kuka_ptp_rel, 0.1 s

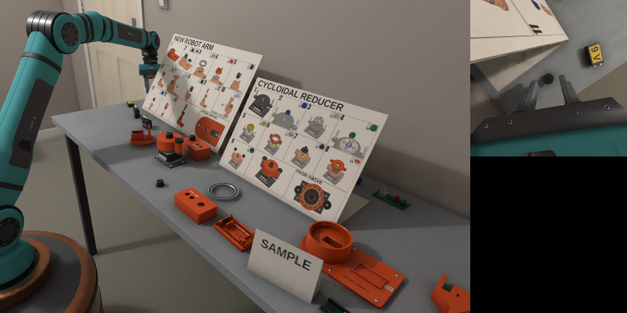R joints -8 33 71 -9 89 -34, 916 90 58, -20 -19 -96, -69 72 0, 42. Camera -304 -900 508, 81 36 -45, 43 -90 5

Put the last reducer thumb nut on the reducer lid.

PTP_REL {A1 0.11, A2 0.18, A3 0.60, A4 -0.03, A5 -0.78, A6 0.02}
